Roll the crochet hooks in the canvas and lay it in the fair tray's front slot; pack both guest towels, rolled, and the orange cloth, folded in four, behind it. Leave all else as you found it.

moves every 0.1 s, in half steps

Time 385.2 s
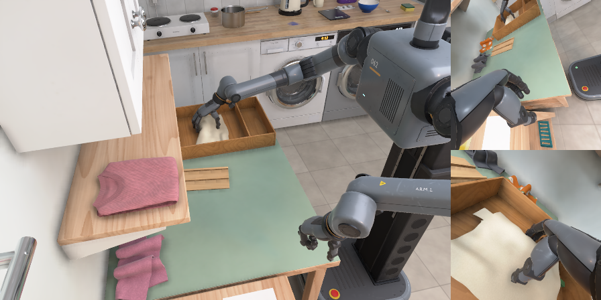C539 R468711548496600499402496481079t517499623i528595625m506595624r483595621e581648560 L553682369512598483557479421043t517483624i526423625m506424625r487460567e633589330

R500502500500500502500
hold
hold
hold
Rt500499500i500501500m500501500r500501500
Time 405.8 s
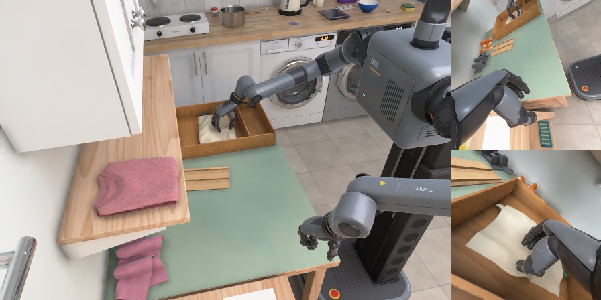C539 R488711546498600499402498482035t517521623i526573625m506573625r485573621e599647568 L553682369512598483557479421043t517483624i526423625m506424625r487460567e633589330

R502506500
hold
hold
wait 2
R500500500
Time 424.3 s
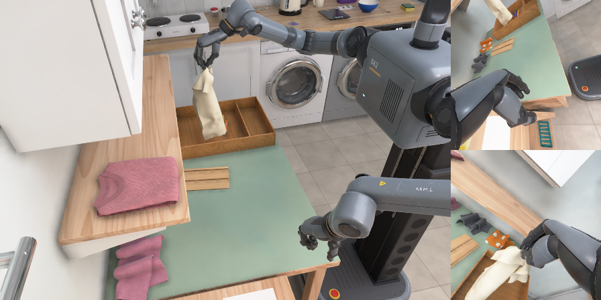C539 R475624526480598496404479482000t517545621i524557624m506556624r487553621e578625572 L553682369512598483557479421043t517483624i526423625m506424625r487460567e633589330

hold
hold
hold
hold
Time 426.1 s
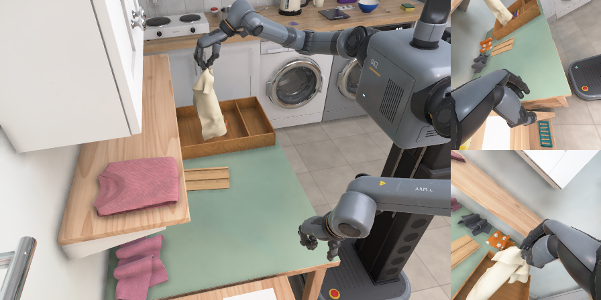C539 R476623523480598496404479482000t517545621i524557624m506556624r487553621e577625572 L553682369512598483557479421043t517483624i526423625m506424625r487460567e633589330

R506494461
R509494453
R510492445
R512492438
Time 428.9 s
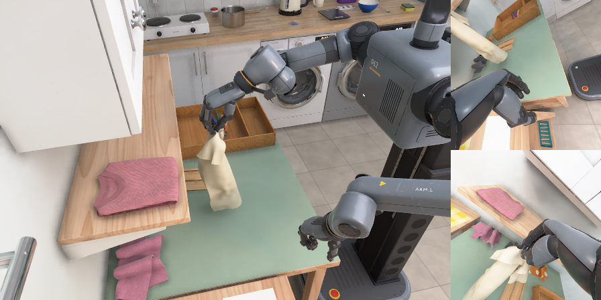C539 R487626428480598496404479482000t517545621i524557624m506556624r487553621e538622516 L553682369512598483557479421043t517483624i526423625m506424625r487460567e633589330

R504506459
R503504468
R501502476
R502502482
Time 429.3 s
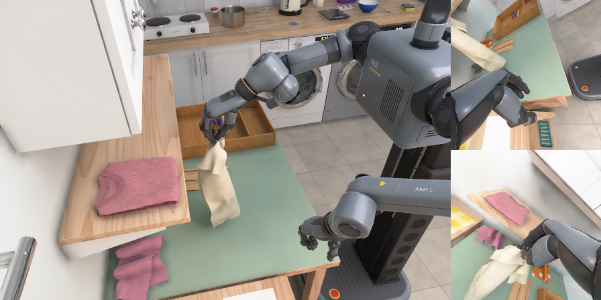C539 R488627420480598496404479482000t517545621i524557624m506556624r487553621e537622509 L553682369512598483557479421043t517483624i526423625m506424625r487460567e633589330

Re498492496
hold
hold
hold
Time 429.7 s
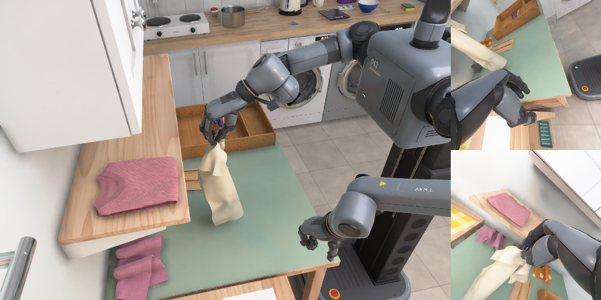C539 R488627419480598496404479482000t517545621i524557624m506556624r487553621e537621509 L553682369512598483557479421043t517483624i526423625m506424625r487460567e633589330

hold
hold
hold
hold
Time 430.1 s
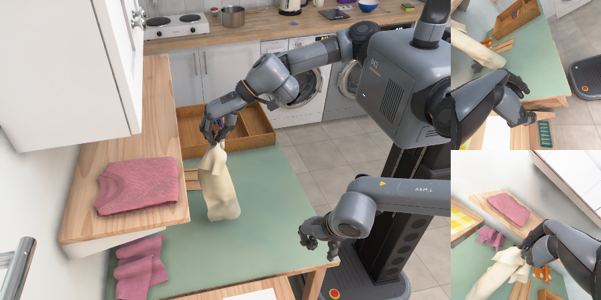C539 R488627419480598496404479482000t517545621i524557624m506556624r487553621e537621509 L553682369512598483557479421043t517483624i526423625m506424625r487460567e633589330

hold
hold
hold
hold
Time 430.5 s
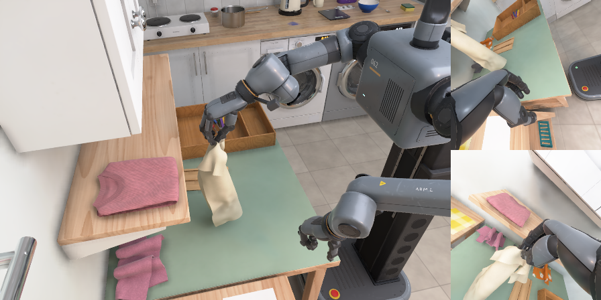C539 R488627419480598496404479482000t517545621i524557624m506556624r487553621e537621509 L553682369512598483557479421043t517483624i526423625m506424625r487460567e633589330

hold
R502504500
R504510500
R508516497
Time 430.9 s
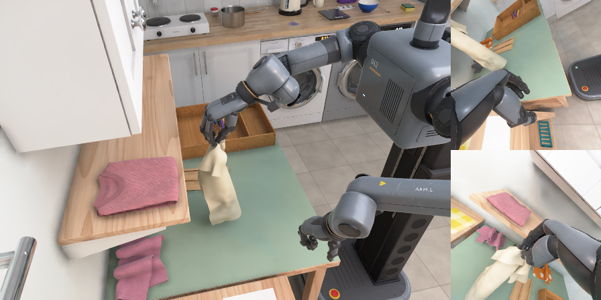C539 R488629419480598496404479482000t517545621i524557624m506556624r487553621e537621509 L553682369512598483557479421043t517483624i526423625m506424625r487460567e633589330

R510522497
R510528497
R512534497
R516538496
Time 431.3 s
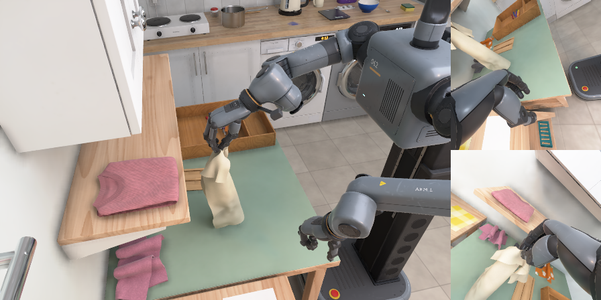C539 R490635418480598496404479482000t517545621i524557624m506556624r487553621e538625509 L553682369512598483557479421043t517483624i526423625m506424625r487460567e633589330

R520542496500498500500
R522542500
R524542501
R528542503500500502500
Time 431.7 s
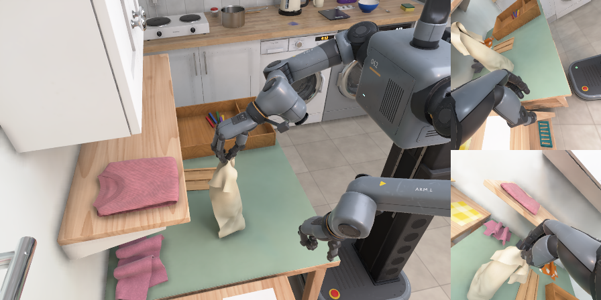C539 R495644418479598496404479481000t517545621i524557624m506556624r487553621e540630511 L553682369512598483557479421043t517483624i526423625m506424625r487460567e633589330

R529540505e507516513
R531538505500500502500
R531538507
R531538507500500502500
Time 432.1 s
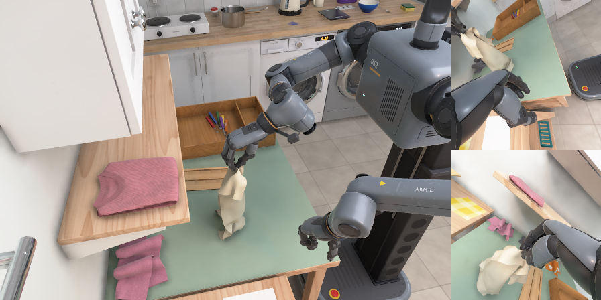C539 R502653419478597496404478481000t517545621i524557624m506556624r487553621e543634514 L553682369512598483557479421043t517483624i526423625m506424625r487460567e633589330

R531538507
R531538507
R531538507500500502500i499486495
R533538505
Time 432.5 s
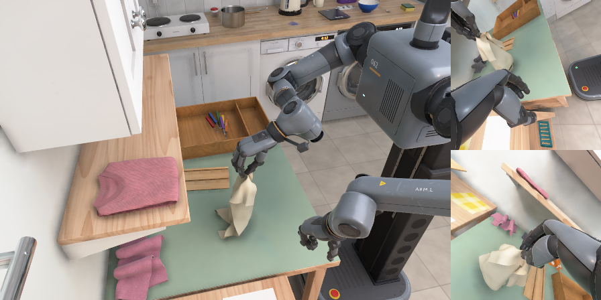C539 R508661420476597496405476481000t517545621i524557624m506556624r487553621e546639517 L553682369512598483557479421043t517483624i526423625m506424625r487460567e633589330

R533536505500500502500
R535534506498500502500t503518492i499486494m500495498r500499500e511514511
R535534506e511512511
R535532506500500502500e513516509
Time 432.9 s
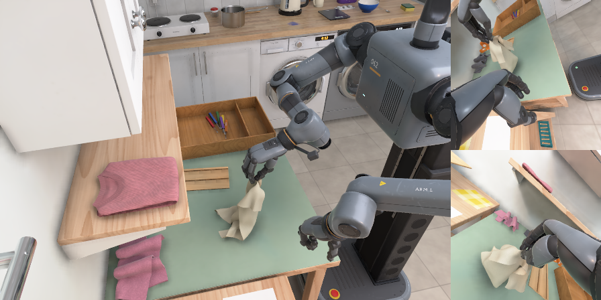C539 R516669422475597495405474481000t517545621i524557624m506556624r487552621e548643519 L553682369512598483557479421043t517483624i526423625m506424625r487460567e633589330

R537532508m500494497e513518507
R539530508500500502500e513516507
R539530508e515516507
R539528508500500502500e515516507
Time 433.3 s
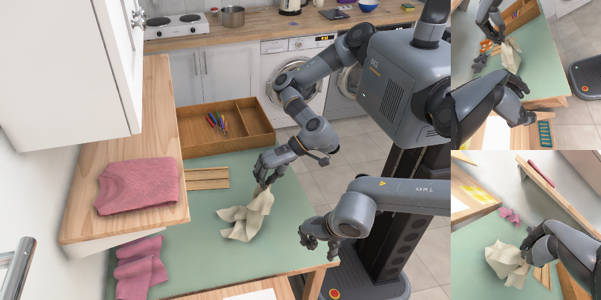C539 R524676423473596495406473481000t517545621i524557624m506556624r487552621e551647520 L553682369512598483557479421043t517483624i526423625m506424625r487460567e633589330

R541528508e515516505
R541528508498500502500e515516505
R541528508e515516505
R541528508500500502500e514516503
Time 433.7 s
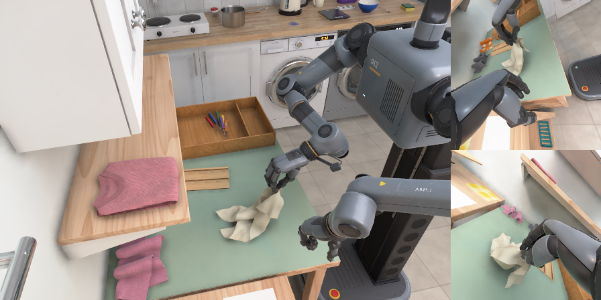C539 R533682425472596494406471482000t517545621i524557624m506556624r487552621e555650522 L553682369512598483557479421043t517483624i526423625m506424625r487460567e633589330

R541526508e514514501
R537524506500500502500
R531522507
R525520505
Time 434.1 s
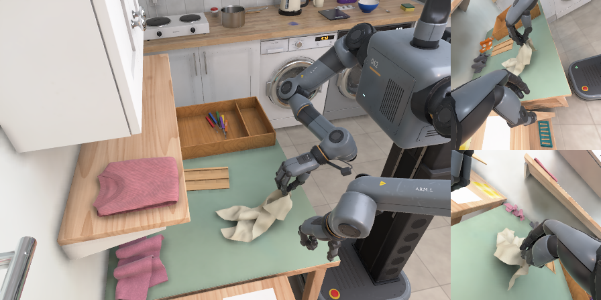C539 R541687427470595494406470482000t517545621i524557624m506556624r487552621e558653522 L553682369512598483557479421043t517483624i526423625m506424625r487460567e633589330

R521514504
R516510502
R512508503
R506504501500500502500
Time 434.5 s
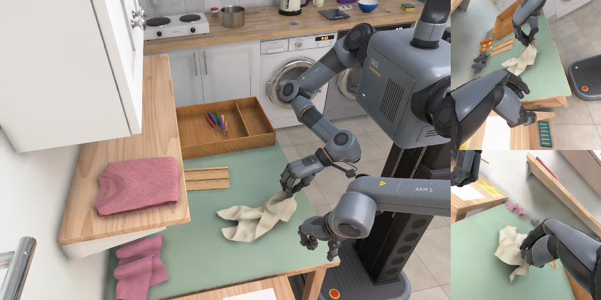C539 R544690427471595494406470482000t517545621i524557624m506556624r487552621e559655522 L553682369512598483557479421043t517483624i526423625m506424625r487460567e633589330

hold
hold
hold
hold
R498498502500498500500 L498500502502498500500
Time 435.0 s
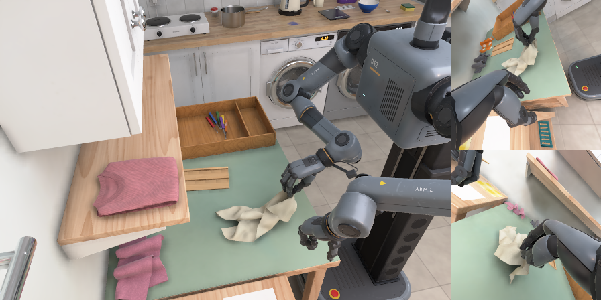C539 R545690427470595494407469482000t517545621i524557624m506556624r487552621e560655522 L553682369512598483557479421043t517483624i526423625m506424625r487460567e633589330

R498494502500496498500 L499500506504496500500
R496492502500492498500 L497498508508494497500
R496490500500490500500 L495498511510492497500m500499500
R494486501502488498500 L493500513512490497500
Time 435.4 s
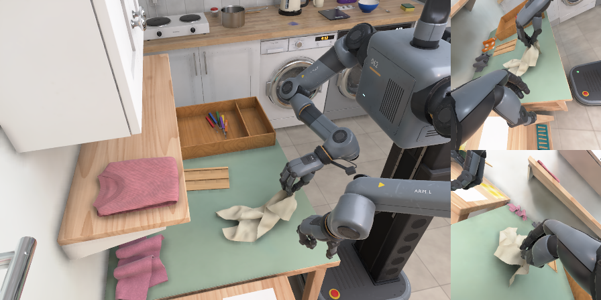C539 R544688427471595493408470477000t516545621i524557624m506556624r487552621e558653524 L552682371514598488560482422043t517483624i526423625m506424625r487460567e633590329

R492482503502486498500e482476518 L493500515514490497500
R492480503502482498500 L492500519516488496500
R490478505502480498500 L490500521517484494500t500501500i500499500
R490476505502480498500 L490500521519484494500
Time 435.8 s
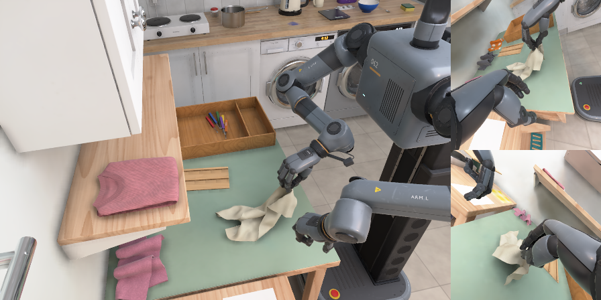C539 R543684428474596491411472464000t516545621i524557624m506556624r487552621e555648529 L551682375518598502567489427043t517483624i526423625m506423625r487460567e632594329

R490476503502480498500 L490498521520484496500m500499500
R490476503502480498500 L490500521520484496500t500501500
R490478503502480496500 L492500521519484494500
R490478503502480496500 L492502521519484494500
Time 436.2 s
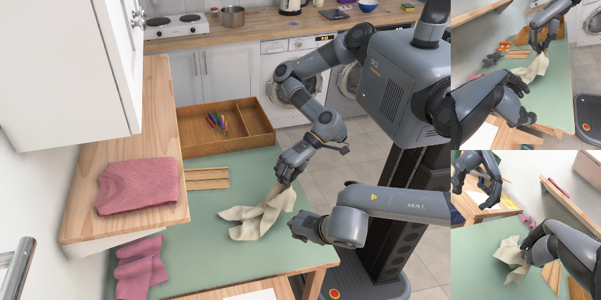C539 R541679429477597488417475451000t516545621i524556624m506556624r487552621e552642535 L549682381521596519575497434045t517484624i526423625m506422625r487460567e631597328

R490476503502480498500 L492502521519484494500t500501500i500499500
R490476503502480498500e487460526 L492500521519484494500
R490478503502480496500 L492500523520484496500t500501500i500499500m500499500
R488478505502480496500 L490502521520484496500
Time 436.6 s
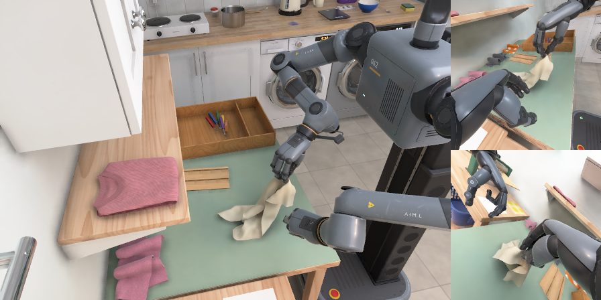C539 R539674429482597487425477438000t516545621i524556624m506556624r487552621e550634541 L547682386521591535583503444046t517485624i526422625m506422625r487460567e631601328

R490476505502480498500 L490502521519484494500
R490476503502480498500 L492500521519484494500
R490476503502478498500 L492500521519484494500t500501500i500499500m500499500
R490476503502478498500 L492502521520484496500
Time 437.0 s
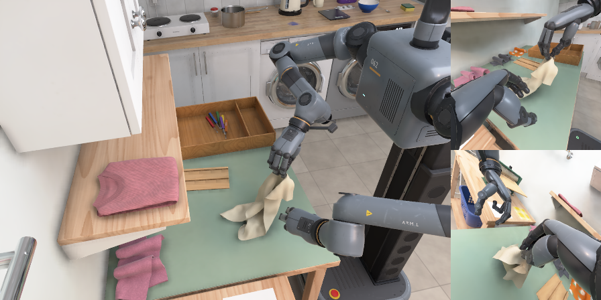C539 R537669430486598486436480426000t516545621i524556624m506557624r487552621e549626546 L545682391520584551589506455047t517485624i526421625m506421625r487460567e631606328

R490476503502480496500 L492502521520484496500
R490480503502482496500 L494502521517484494500
R492484503502484498500 L494502517516486494500t500501500i500499500
R492484501500488498500 L495500515512490497500
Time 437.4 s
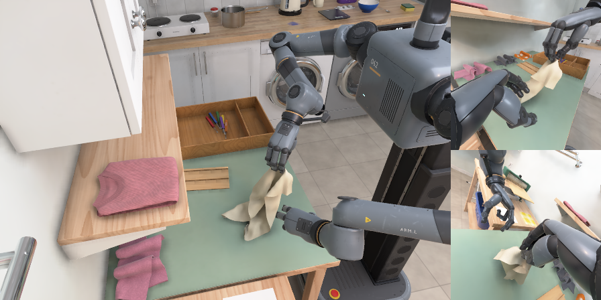C539 R535665430490598485445482418000t516545621i524556624m506557624r487552621e548618549 L543683395517576563594508466048t516486624i526421625m506420625r487460567e632610328

R494486501500490498500 L497500512510492499500
R496490502502492500500 L499500510508494499500
R498494502502494500500 L499500506506496497500
hold
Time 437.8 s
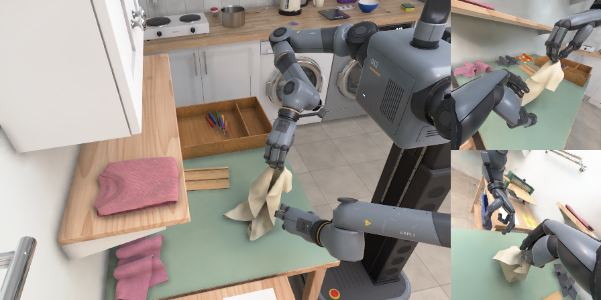C539 R534662431492599485451483414000t515545621i524556624m506557624r487552621e548614550 L542682398514571569596508472049t516486624i527420625m506420625r487460567e633612329

hold
hold
L500500500
hold
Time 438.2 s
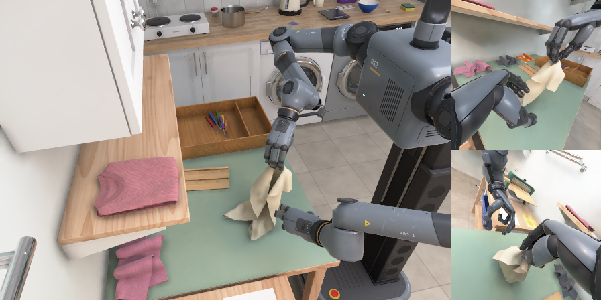C539 R534662431492599485452483414000t515545621i524556624m506557624r487552621e548614550 L542682398514570569596508472049t516486624i527420625m506420625r487460567e633612329

hold
hold
hold
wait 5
L500502502
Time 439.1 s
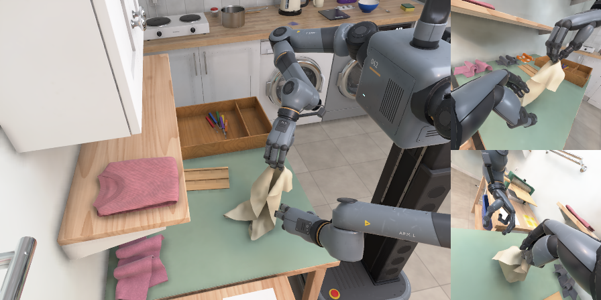C539 R534662431492599485452483414000t515545621i524556624m506557624r487552621e548614550 L542682398514570569596508472049t516486624i527420625m506420625r487460567e632612329

L500504504502502498500i500501500
L501506506503502494500
L499506506505504491500t500499500m500501500
L499508506505506489500
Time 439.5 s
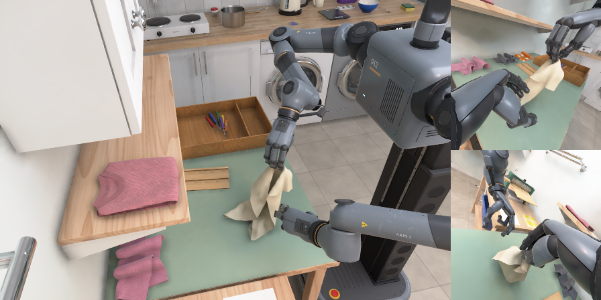C539 R534662431492599485452483414000t515545621i524556624m506557624r487552621e548614550 L542684399518568571595505470049t516486624i526421625m506420625r487460567e631615329

L499512508505506489500t500498500i500502500m500502500
L499514510507506487500t501496499i500503499m500503499r500500499
L499514512508508485500t500498500i500502500m500502500r500499500
L499514512508508483500t500496500i500502500m500503500r500500499
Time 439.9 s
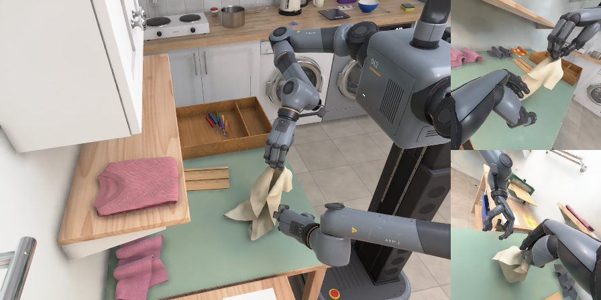C539 R534662431492599485452483414000t515545621i524556624m506557624r487552621e548614550 L543686402529562573594497465043t517483623i526423624m506423624r487460566e627620330

L497514512508508483500t501491499i500504500m500505499r500500498
L497516512508508485500t500498500i500501500m500501500r500501500
L499516514508506485500t500495499i500504499m500504499r500500499e475522509
L499516512508506483500t499503500i500500501m500499500r500500502
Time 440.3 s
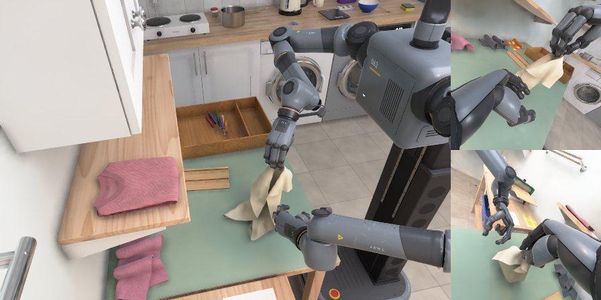C539 R534662431492599485452483414000t515545621i524556624m506557624r487552621e548614550 L543689405540553575591488460035t517478623i526426624m506427624r487460565e622626332

L499516512508508483500i500499500r500500501
L498514516508508485500t500502501i500500501m500499501
L496510521507508485500i500501500
L495508529506506483500
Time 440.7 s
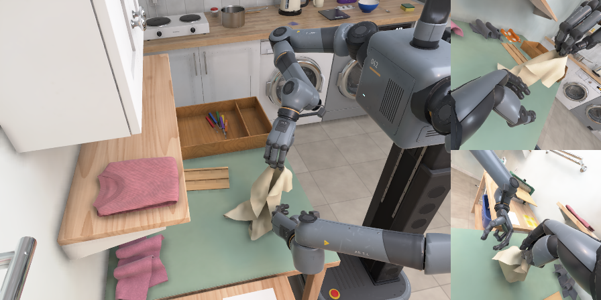C539 R534662431492599485452483414000t515545621i524556624m506557624r487552621e548614550 L543692408551542575586480453037t517480624i526427625m506426625r487460566e616632335

L492504535506504483500m500501500
L490502541506504483500
L489500545505502485500
L491496545505502485500
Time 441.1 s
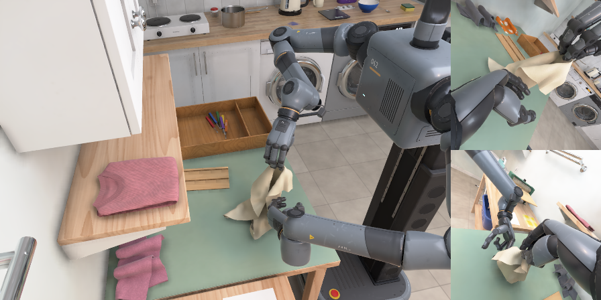C539 R534662431492599485452483414000t515545621i524556624m506557624r487552621e548614550 L541692417558532575582472450036t517479624i526427625m506427625r487460566e610637339

L490492539505502485500
L493482529503502488500
L496472519501502494500
L499466508e495482492
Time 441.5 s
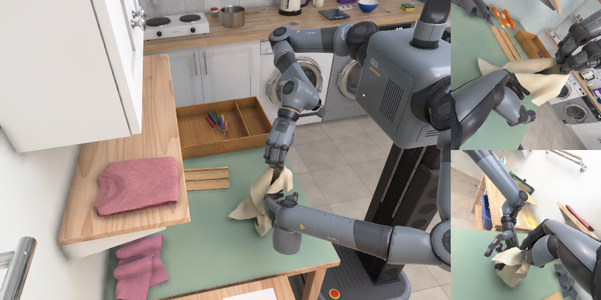C539 R534662431492599485452483414000t515545621i524556624m506557624r487552621e548614550 L539688424561525575578466448036t517479624i526427625m506427625r487460566e605638341

L500466500e501478488
L500470498
L500474498
L500480498
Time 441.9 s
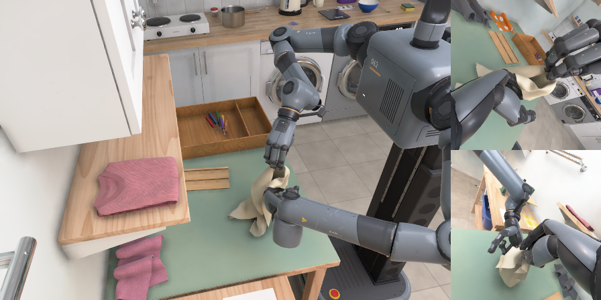C539 R534662431492599485452483414000t515545621i524556624m506557624r487552621e548614550 L539682424561525575578466448036t517479624i526427625m506427625r487460566e606634339

L500486498
hold
hold
hold
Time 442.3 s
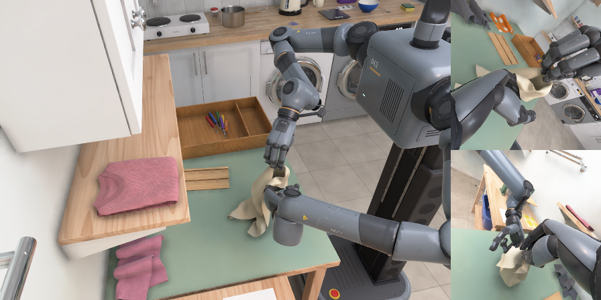C539 R534662431492599485452483414000t515545621i524556624m506557624r487552621e548614550 L539680423561525575578466448036t517479624i526427625m506427625r487460566e606633338

hold
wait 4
L500500502t500498500i500502500m500501500
L498500502t500493499i500505499m500504499r500500499
L496498502t500495500i500505500m500505500r500500501
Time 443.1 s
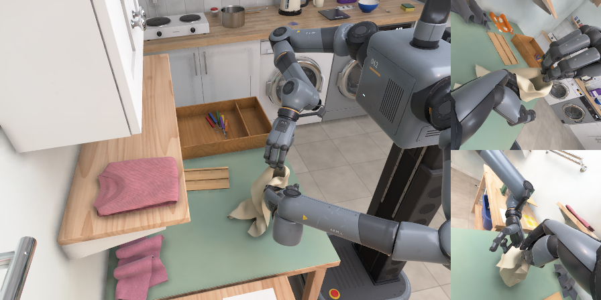C539 R534662431492599485452483414000t515545621i524556624m506557624r487552621e548614550 L539680424561525575578466448032t517477624i526429625m506428625r487460566e606633338

L496498502t500496499i500503499m500503499r500500499
Lt500500501i500501500m500501500r500500501
L498500502t500497500i500504500m500505500
L498500502m500504500
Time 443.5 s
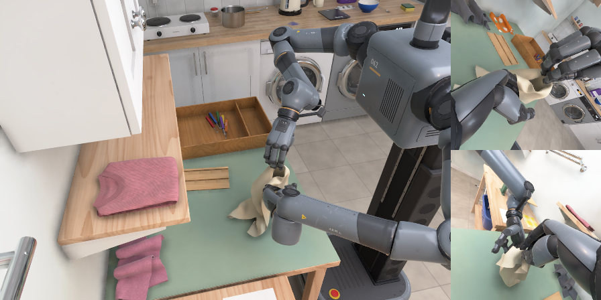C539 R534662431492599485452483414000t515545621i524556624m506557624r487552621e548614550 L538680424561525575578466448024t517474624i525433624m506432624r487460567e605633338

L496500502t500495500i500504500m500504500
L496498502t500496500i500505500m500504500
L498498502t500496500m500504500
L498500502t500496500i500505500m500504500
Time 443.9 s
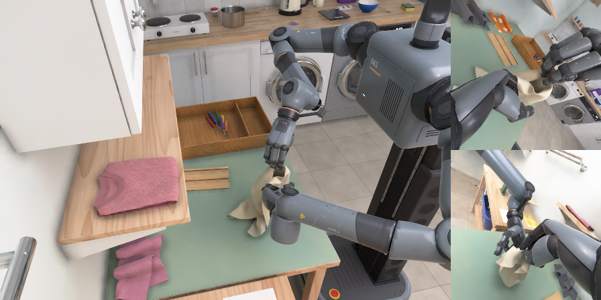C539 R534662431492599485452483414000t515545621i524556624m506557624r487552621e548614550 L538680425561525575578466448013t517468624i525439625m506438624r487460567e605634339

L498500502t500496500i500505500m500504500
L496498502t500496500i500505500m500504500
Lt500496500i500505500m500505500
L498500502t500495500i500505500m500505500
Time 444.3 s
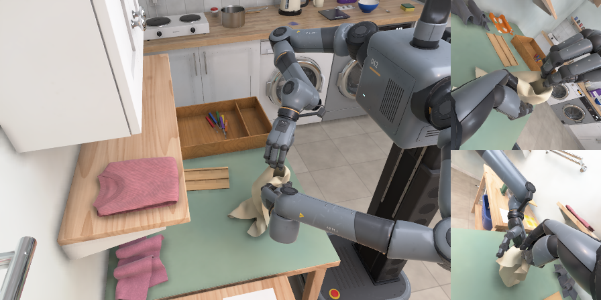C539 R534662431492599485452483414000t515545621i524556624m506557624r487552621e548614550 L537680425561525575578466447003t517464624i524444625m506443624r487460567e604634339

Lt500495500i499506500m500505500
Lt500495500i499506499m500505500
Lt500494500m500505500
Lt500493500m500505500
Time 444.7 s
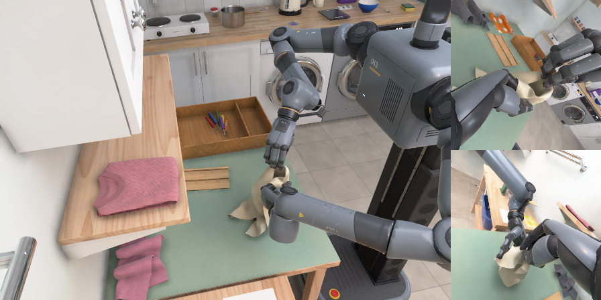C539 R534662431492599485452483414000t515545621i524556624m506557624r487552621e548614550 L537680425561525575578466448000t516462625i524448625m506448625r487460567e604634339

Lt501491497i499506498m500504498r500500499
Lt502482493i499511496m500508495r500500497
Lt503475489i499515494m500512493
Lr500500497
